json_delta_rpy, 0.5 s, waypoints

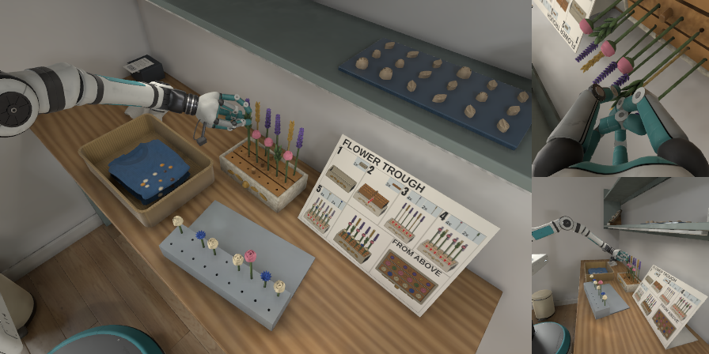R 871 74 235, 72 -60 -34, 64 76 1, 24, tips 0 -13 148, -11 3 116, 14 20 146, -13 19 146, 21 7 90. Base. Camera 379 -506 847, 46 46 -76, 72 -69 2

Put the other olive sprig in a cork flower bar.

{"arm": {"position": {"x": 0.2, "y": -0.1, "z": -8.1}, "grip": 0.06, "thumb": {"thumb_x": 0.0, "thumb_y": 4.8, "thumb_z": -2.3}, "index": {"index_x": -2.2, "index_y": 0.9, "index_z": -4.3}, "middle": {"middle_x": -1.9, "middle_y": -3.1, "middle_z": -1.2}, "ring": {"ring_x": 1.8, "ring_y": -2.9, "ring_z": -1.2}, "little": {"little_x": -0.6, "little_y": 0.3, "little_z": 3.3}}, "base": {"forward": 0.2, "left": 0.0, "turn_left": 0.0}}
